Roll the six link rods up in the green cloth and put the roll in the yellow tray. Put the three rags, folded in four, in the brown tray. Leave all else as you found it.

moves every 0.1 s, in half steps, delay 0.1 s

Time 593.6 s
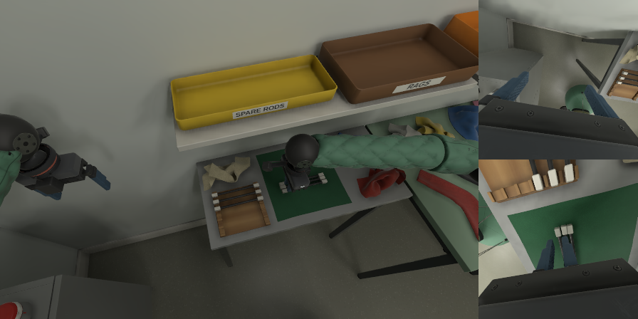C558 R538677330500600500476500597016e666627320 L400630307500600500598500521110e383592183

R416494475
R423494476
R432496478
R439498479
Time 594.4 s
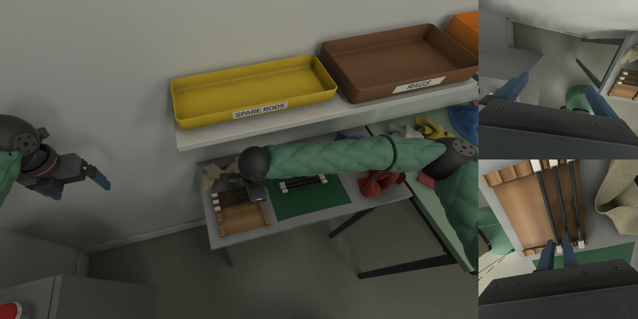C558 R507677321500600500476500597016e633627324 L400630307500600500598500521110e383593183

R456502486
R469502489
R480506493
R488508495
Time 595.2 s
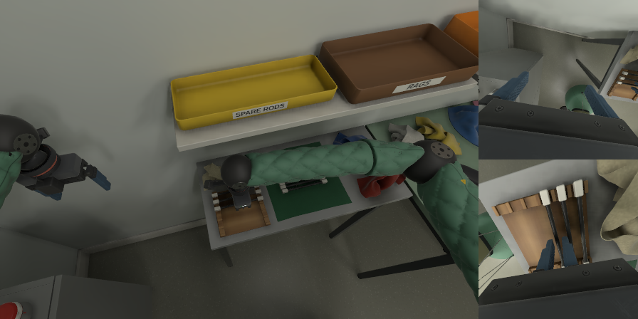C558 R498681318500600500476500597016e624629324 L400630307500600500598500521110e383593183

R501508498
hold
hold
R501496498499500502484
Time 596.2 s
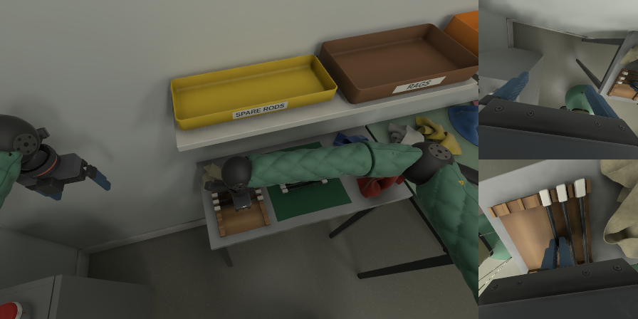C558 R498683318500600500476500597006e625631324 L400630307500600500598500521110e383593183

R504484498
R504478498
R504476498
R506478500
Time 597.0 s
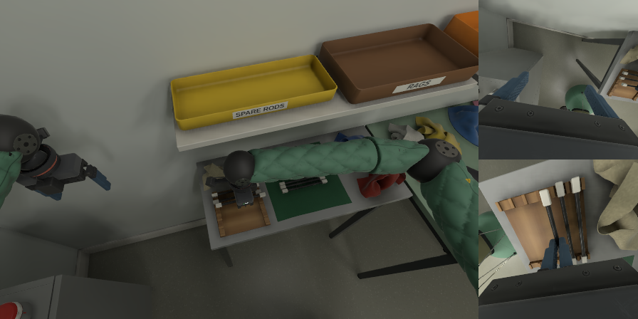C558 R501677320500600500476500597006e627627324 L400630307500600500598500521110e383592183

R551494520
R560492528
R567494529
R572494530
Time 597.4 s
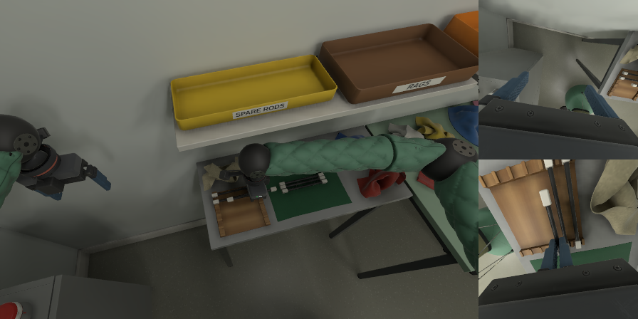C558 R511677324499600500476500597006e636627324 L400630307500600500598500521110e383592183

R573494532e559498496
R569496528 Le502502513
R567496526e551502494
R564494524 Le502488513
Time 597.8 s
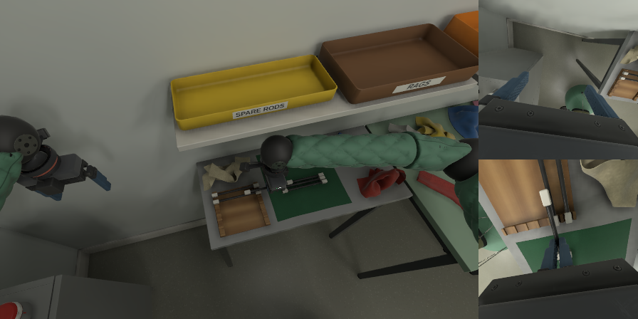C558 R525676331500600500476500597006e650627323 L400630307500600500598500521110e383594183

R564504521
R564498524
R567506521
R568504522
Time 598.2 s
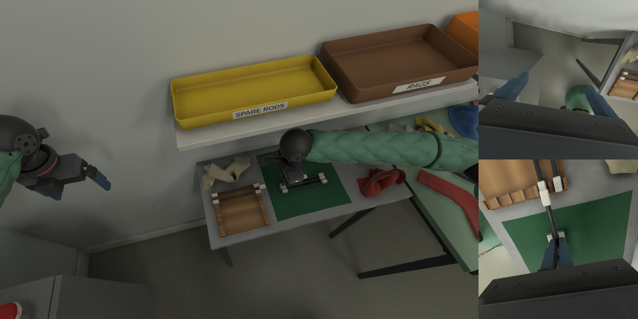C558 R538677336500600500476500597006e662626321 L400630307500600500598500521110e383592183

R565506519501500498500
R559508517
R551508515
R538506511
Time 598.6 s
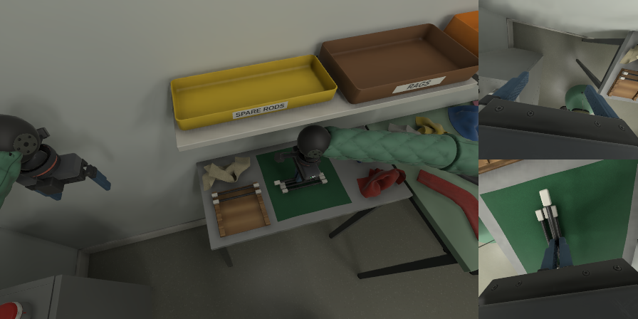C558 R552679340500600500476500597006e676628317 L400630307500600500598500521110e383593183

R525506508
R513506503
R506508500
R504508498
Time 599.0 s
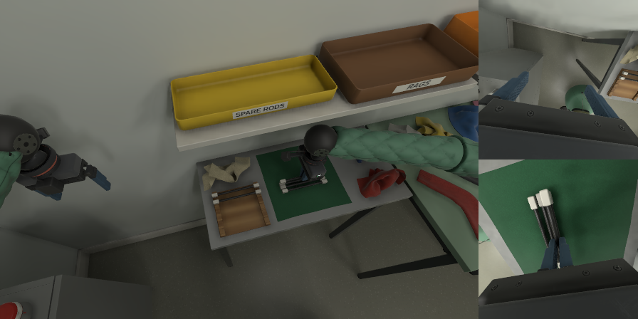C558 R555681341500600500476500597006e679629316 L400630307500600500598500521110e383593183

R503506500
R501504498
R501504498
hold
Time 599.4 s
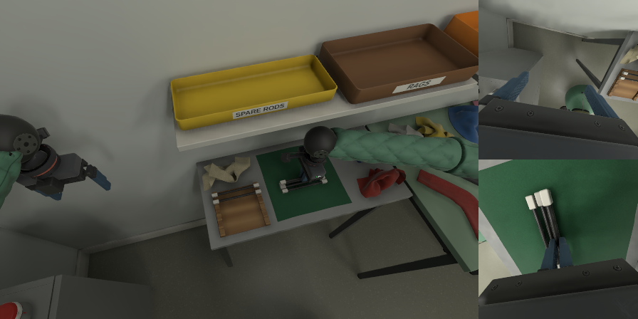C558 R555682341500600500476500597006e679630316 L400630307500600500598500521110e383593183

hold
hold
R501498498500500500510
hold
hold
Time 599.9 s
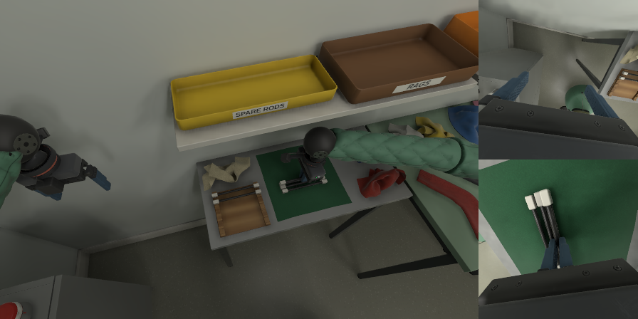C558 R555683342500600500476500597007e679630316 L400630307500600500598500521110e383593183

hold
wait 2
R500490497
R497482497
R495476496
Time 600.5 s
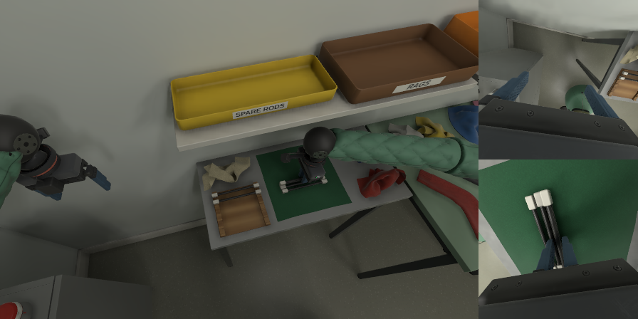C558 R555682341500600500476500597016e678630316 L400630307500600500598500521110e383593183

R494476498
R493478496
R488482495
R478488492
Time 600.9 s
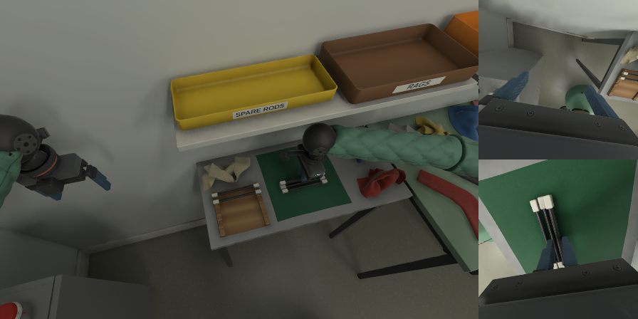C558 R553678341500600500476500597016e677628316 L400630307500600500598500521110e383593183

R467492490e463500513
R451496487e449500516
R438496480e436502519
R426498476e424506521
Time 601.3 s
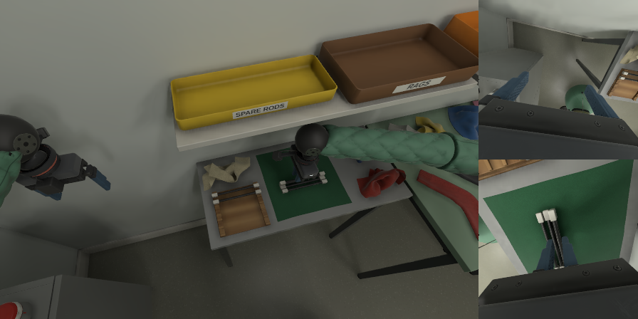C558 R544677339500600500476500597016e667627319 L400630307500600500598500521110e383592183

R419494475e416502520 Le503500515
R414496471e413506518
R416492472e413500515
R423500473
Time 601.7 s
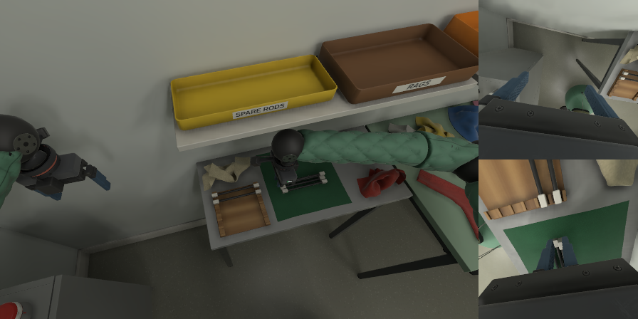C558 R530676334501600500476500597016e655627322 L400630308500600500598500521110e383592183

R430498477
R436494479
R442498482
R445500481500500503500
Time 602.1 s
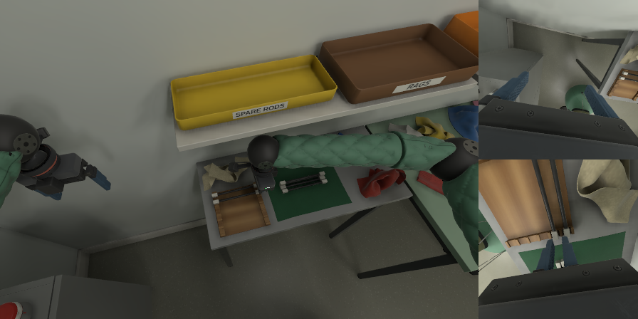C558 R513677329501600500476500597016e637627324 L400630307500600500598500521110e383593183

R445502481e436506500
R449502482e439504500 Le502498513
R456502486e443504498
R468508488 Le502510513
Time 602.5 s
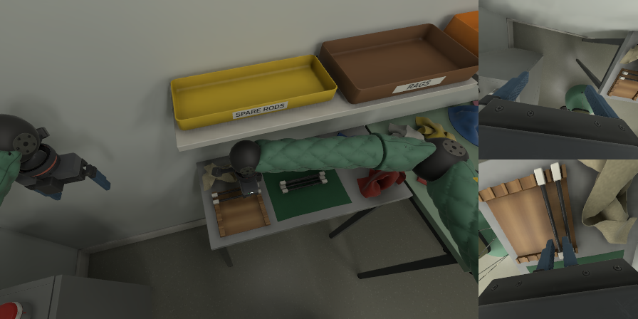C558 R502677326500600500476500597016e629627324 L400630307500600500598500521110e383591183

R477502493
R491510495
R497506497
R501512496
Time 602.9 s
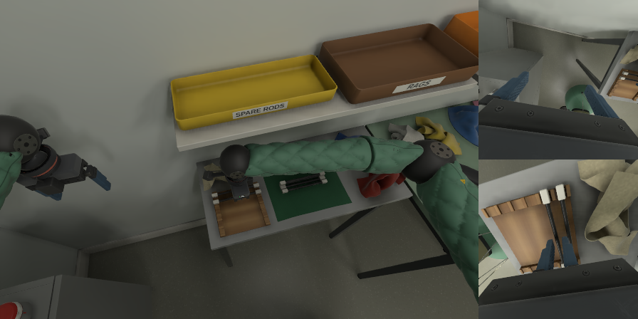C558 R497679325500600500476500597016e624629324 L400630307500600500598500521110e383593183

R500516497
R500512497
R501508498
R501502498
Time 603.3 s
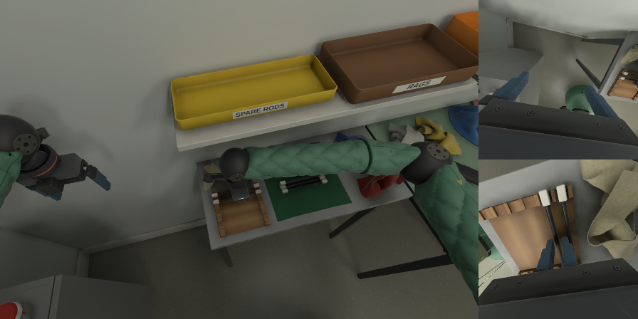C558 R496683324500600500476500597016e623631324 L400630307500600500598500521110e383593183

Re490502499
R501496498500500500484
hold
hold
